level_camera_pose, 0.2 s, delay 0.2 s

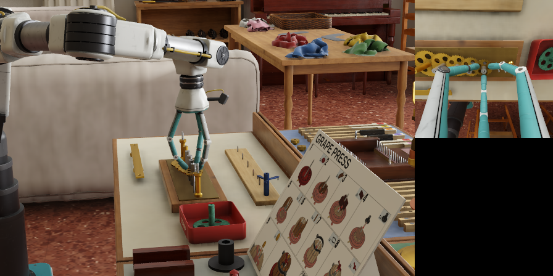R -44 528 1699, 0 100 0, -36 0 -93, 26, tips 0 -19 199, 16 9 199, -17 10 200. Camera 616, 0 26 97, 100 2 0
R489632675500600500464500407026t500500500i500500500m500500500

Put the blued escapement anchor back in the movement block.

R490625675500600500464500407021t500501500i499500500m501499500
